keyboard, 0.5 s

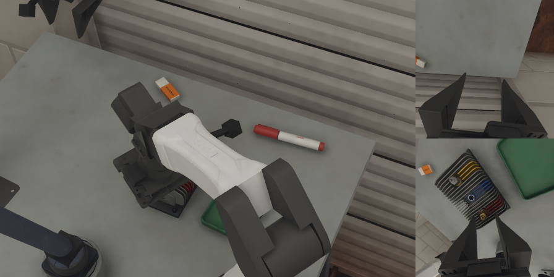R -126 960 672, -23 93 29, 53 37 -76, 41. L -350 943 1015, -1 100 -1, -83 -1 56, 75. Camera 1052, -5 79 60, 100 7 0

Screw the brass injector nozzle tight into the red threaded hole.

R> d2 f1 w2 k3 q8 j6
